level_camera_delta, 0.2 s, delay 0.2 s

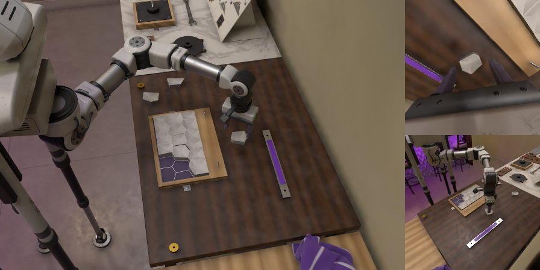R 125 1093 888, -1 100 -1, -90 0 44, 72. Base. Camera 1154, 0 78 62, 100 0 0

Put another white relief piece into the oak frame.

R507508506501503499500 B500500500
